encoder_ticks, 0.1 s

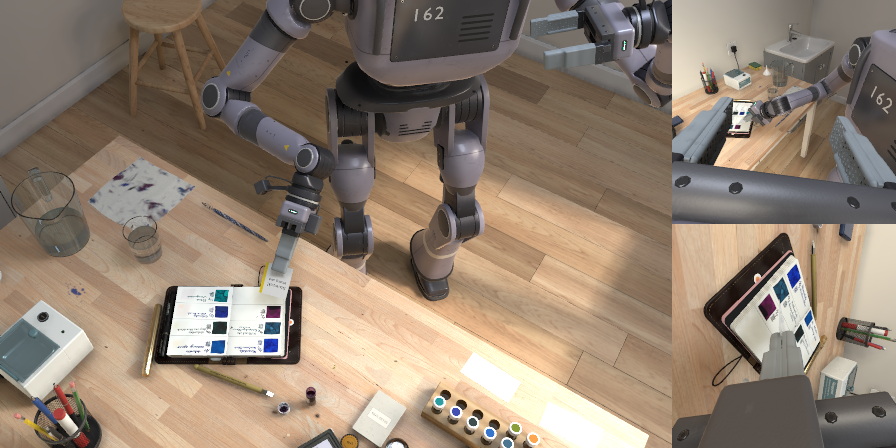R joints -3 41 -19 121 -10 -79 -27, 439 -380 91, 65 -44 -62, 56 -26 78, 0. L joints 59 31 -20 111 -61 78 -33, 359 76 487, -17 -96 -22, -97 20 -15, 94. Torso joints 387. Camera 1149 -423 1137, -60 13 -79, 19 98 1
2019,2509,1827,3426,1930,1146,1739,0,2715,2406,1821,3315,1360,2937,1667,94,387

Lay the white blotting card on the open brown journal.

1929,2643,1938,3415,2090,1282,1712,0,2715,2406,1821,3314,1359,2938,1667,94,387
